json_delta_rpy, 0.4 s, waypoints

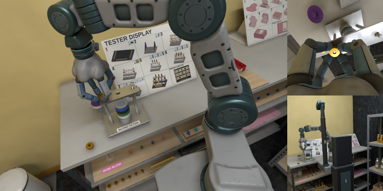R 400 313 184, 0 0 -100, -84 -54 0, 25, tips 0 -23 156, 21 0 157, 0 21 156, -22 0 157. Base. Camera -35 208 553, 72 -7 -69, -20 -97 -11

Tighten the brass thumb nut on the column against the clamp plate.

{"arm": {"position": {"x": -0.2, "y": -0.2, "z": -0.3}, "rotation": {"roll": 0.0, "pitch": -0.1, "yaw": -30.6}, "grip": 0.05, "thumb": {"thumb_x": 0.0, "thumb_y": 4.6, "thumb_z": -1.8}, "index": {"index_x": -7.2, "index_y": 0.0, "index_z": -3.7}, "middle": {"middle_x": 0.0, "middle_y": -5.9, "middle_z": -2.7}, "ring": {"ring_x": 8.3, "ring_y": 0.0, "ring_z": -3.7}}, "base": {"forward": 0.1, "left": 0.0, "turn_left": 0.0}}
